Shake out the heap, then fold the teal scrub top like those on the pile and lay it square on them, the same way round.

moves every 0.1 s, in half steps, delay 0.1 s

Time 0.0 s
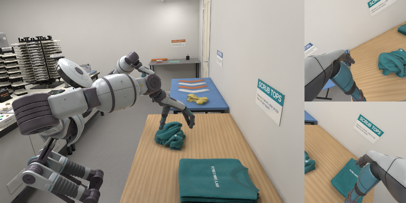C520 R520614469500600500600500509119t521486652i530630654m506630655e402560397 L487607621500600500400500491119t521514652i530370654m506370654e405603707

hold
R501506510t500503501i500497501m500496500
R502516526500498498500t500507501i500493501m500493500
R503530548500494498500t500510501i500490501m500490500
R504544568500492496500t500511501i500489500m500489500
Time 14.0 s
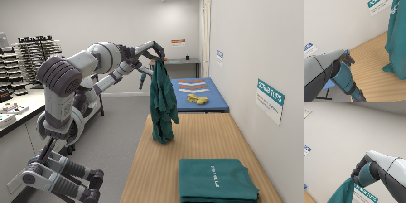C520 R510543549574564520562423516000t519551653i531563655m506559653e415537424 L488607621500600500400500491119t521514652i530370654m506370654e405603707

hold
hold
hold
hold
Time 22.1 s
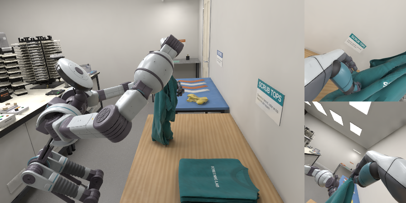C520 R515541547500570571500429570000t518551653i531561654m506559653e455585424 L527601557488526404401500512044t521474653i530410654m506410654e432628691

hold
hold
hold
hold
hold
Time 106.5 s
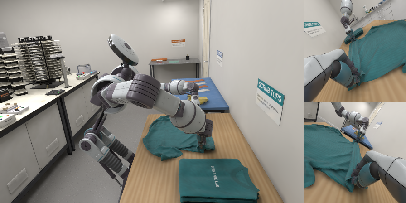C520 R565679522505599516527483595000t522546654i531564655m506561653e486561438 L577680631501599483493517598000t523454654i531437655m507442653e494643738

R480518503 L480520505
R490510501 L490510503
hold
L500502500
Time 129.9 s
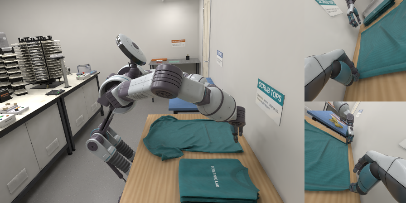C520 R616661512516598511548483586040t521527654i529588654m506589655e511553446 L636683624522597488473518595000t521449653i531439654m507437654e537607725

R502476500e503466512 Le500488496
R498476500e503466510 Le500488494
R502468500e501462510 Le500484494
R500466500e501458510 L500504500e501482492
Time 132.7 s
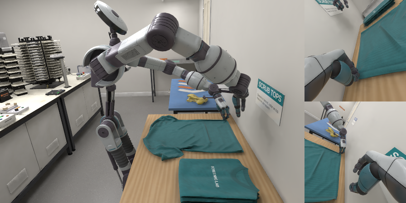C520 R616620512516598511548483586040t521527654i529588654m506589655e510506464 L636683624522597489473517595000t521449653i531439654m507437654e531588704

hold
R480500501498502502500e485494487
R458504503498506504500e470490472
R430506503498510506500e453484459
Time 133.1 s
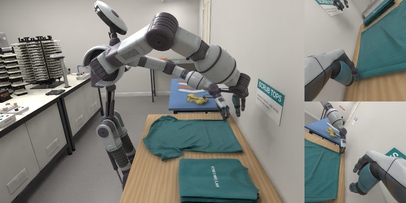C520 R615620513515598511548483586040t521527654i529588654m506589655e509506463 L636683624522597489473517595000t521449653i531439654m507437654e531588704

R412508504498512506500e446472462
R401506506495514508500e446460472
R399508508495514508500e451456483
R401512508495514510500
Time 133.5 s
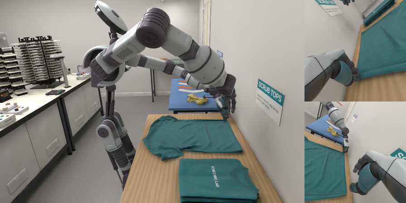C520 R599622513512599507556487582040t521527654i529588654m506589655e499501456 L636682624522597489473517595000t521449653i531439654m507437654e531588704

R401514506495514510500
R403512506495514510500
R401510506495512510500
R399512506495512510500
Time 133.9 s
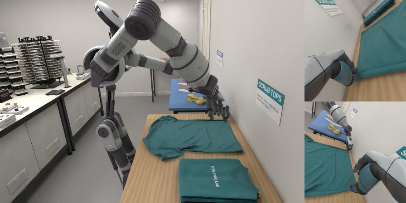C520 R579624514507600503564493576040t521527654i529588654m506589655e490493453 L636683624522597489473517595000t521449653i531439654m507437654e531588704

R403512506495512510500
R420510505497512508500
R444506504498508506500
R470504502
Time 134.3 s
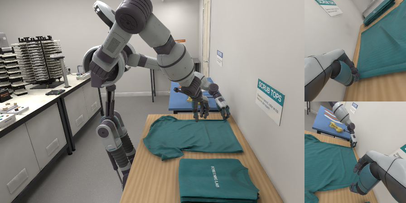C520 R559627515502600500571498570040t521527654i529588654m506589655e483487452 L636683624522597489473517595000t521449653i531439654m507437654e531588704

hold
R500500500500500502500
R502498500
hold
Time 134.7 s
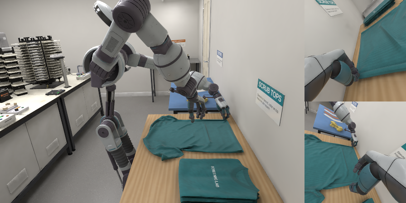C520 R555628515500600500572500569040t521527654i529588654m506589655e482486452 L636683624522597489473517595000t521449653i531439654m507437654e531588704

hold
hold
R500498496
R503498492500502500500
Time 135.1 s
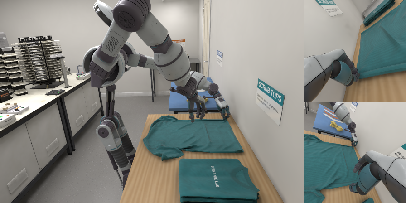C520 R555627515500600500572500569040t521527654i529588654m506589655e482485453 L636683624522597489473517595000t521449653i531439654m507437654e531588704

R503496488500504498500
R501494482500506498500 L500500500
R499492478498506496500
R500492472498508496500
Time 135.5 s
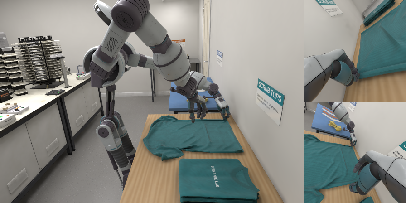C520 R556627513501600500574500568040t521527654i529588654m506589655e480485451 L636683624522597489473517595000t521449653i531439654m507437654e531588704

R500492470498508496500
R500488466500510496500
R498488462500512496500
R497488458500512496500
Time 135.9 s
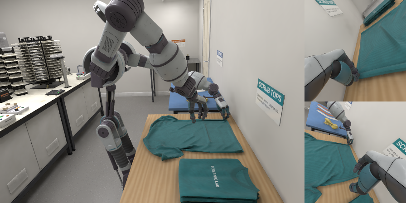C520 R556625507504600499578498563040t521527654i529588654m506589655e475485448 L636683624522597489473517595000t521449653i531439654m507437654e531588704

R495488454498514496500
R495486452498514494500
R493488451498516494500
R491488449500516494500
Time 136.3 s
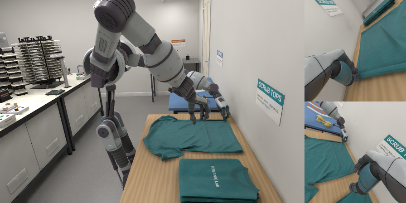C520 R555622498507600499583495555040t521527654i529588654m506589655e466485444 L636683624522597489473517595000t521449653i531439654m507437654e531588704

R489490447500518494500
R488490445500518494500
R485492447500520496500
R483494449502520496500
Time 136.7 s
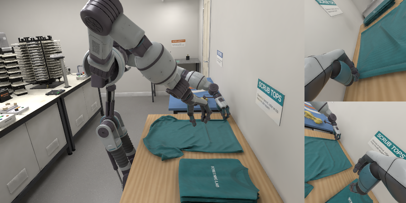C520 R554620487511599498589491545040t521527654i529588654m506589655e455487439 L636683624522597489473517595000t521449653i531439654m507437654e531588704

R481496451502520494500
R479500453504520494500
R477504454504520496500e438532472
R477508458504520496500
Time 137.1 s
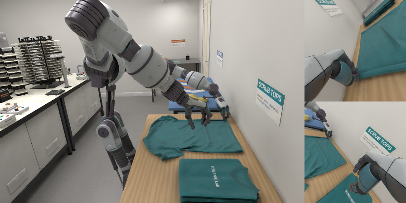C520 R550619477514599499594487532040t521527654i529588654m506589655e443491433 L636683624522597489473517595000t521449653i531439654m507437654e531588704

R476510464506520496500
R478512471506520496500
R477518476508520499500e446548474
R475524484508518499500
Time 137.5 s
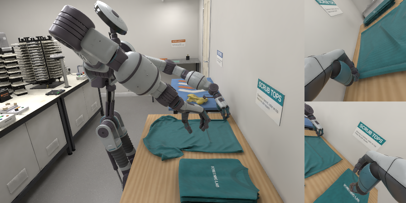C520 R545621469517599501597483518040t521527654i529588654m506589655e431499428 L636682624522597489473517595000t521449653i531439654m507437654e531588705

R477526490510518499500
R480528497510516499500e459564479
R484530505512516501500e463570480
R485532515512514501500e463574480
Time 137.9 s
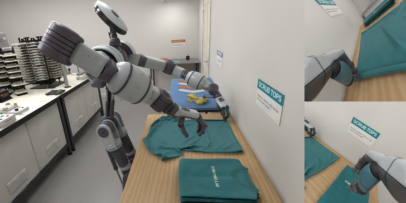C520 R541626467518598506598482504040t521527654i529588654m506589655e421511423 L636683624522597489473517595000t521449653i531439654m507437654e531588704

R486534523512512501500e475574484
R488536531512510503500e479576485
R491538540512508503500e489580487
R499530544512508503500e491576487
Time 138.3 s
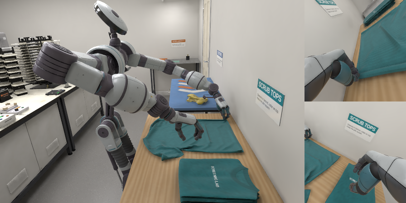C520 R538633472518597513598483494040t521527654i529588654m506589655e416526419 L636683624522597489473517595000t521449653i531439654m507437654e531588704

R503530548512506503500e499574490
R507526553512502503500e506572494
R510526559510500503500e516574493
R514520563510500503500e522572495
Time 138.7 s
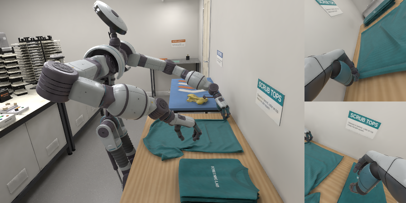C520 R538639482517596521598486489040t521527654i529588654m506589655e415541417 L636683624522597489473517595000t521449653i531439654m507437654e531588704

R514520569510498503500
R513516573510496503500
R513514575508494503500e538560502
R513512577506494502500e544554503
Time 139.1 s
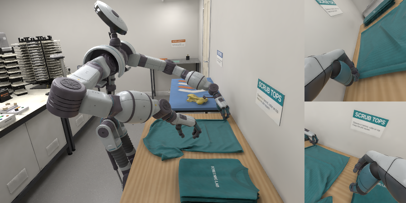C520 R541643496514595528599488489040t521527654i529588654m506589655e420555417 L636683624522597489473517595000t521449653i531439654m507437654e531588704

R515508585506492502500e554552505
R514508591506488504500e562552508
R513502583504488504500e558542508
R509500581504488504500e559536510
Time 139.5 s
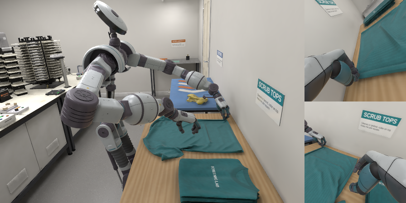C520 R543645512511594532599491494040t521527654i529588654m506589655e430566418 L636683624522597489473517595000t521449653i531439654m507437654e531588704

R507498581502488504500e563530512
R505496578500486504500e567526514
R503494576498484504500e569520514
R499498574498484504500e567516516
